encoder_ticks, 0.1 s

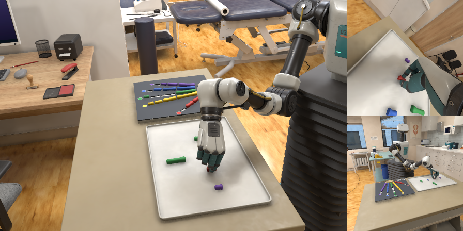R joints 43 -11 88 14 -93 -50, 617 -97 820, 15 -10 -98, 57 82 0, 0, tips 15 36 124, 16 56 125, 7 43 72, -10 40 63, -21 39 58. Torso joints 251. Base. Camera 1148 429 1458, -52 -68 -52, -77 63 -6
2535,1928,3051,2205,989,1475,0,15,36,124,16,56,125,7,43,72,-10,40,63,-21,39,58,251,0,0,2048

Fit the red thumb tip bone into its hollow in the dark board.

2546,1931,3062,2208,968,1483,0,16,46,120,18,47,122,7,43,69,-10,40,60,-20,40,55,251,0,0,2048
